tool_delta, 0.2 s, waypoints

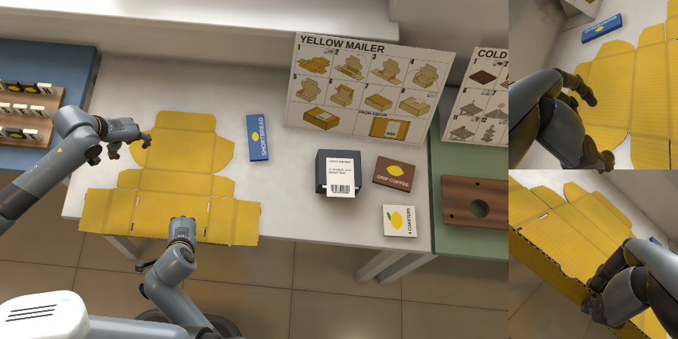R -183 1249 302, -2 100 1, 0 -1 100, 0, tips 17 35 122, 24 49 124, 6 48 124, -13 46 120. L -326 1186 535, -6 100 -6, -84 -9 -53, 41, tips 17 -6 121, 27 -84 120, 6 -44 75, -13 -40 67. Base. Camera 1298, 1 93 37, 100 -1 0

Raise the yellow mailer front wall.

R500500489500505499500t505533484i498477488m500488494r500497498 L459496502495501482487t500490493i500507495m500500500r500500500
